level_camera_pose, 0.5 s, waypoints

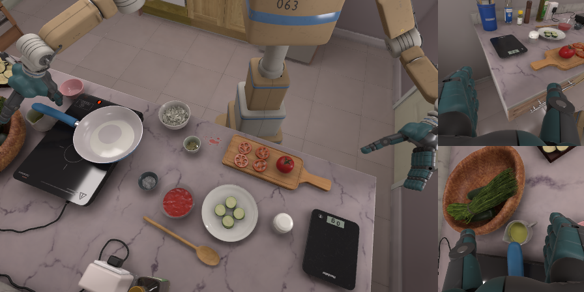R -666 747 561, -55 83 -13, 34 36 87, 156, tips 0 -97 180, 43 93 184, 14 93 184, -14 93 184, -43 93 184. L 655 770 354, -61 52 -60, -71 -3 70, 156, tips 0 97 180, 43 -93 183, 14 -93 183, -14 -93 183, -43 -93 183. Camera 879, 4 88 48, 100 -5 0
R333687390445583487534536587156t500500500i500500500m500500500r500500500l500500500 L664693339439552440429497570156t500500500i500500500m500500500r500500500l500500500

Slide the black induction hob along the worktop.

R334695390445582487534536587156t500501500 L664693339439551440429497570156
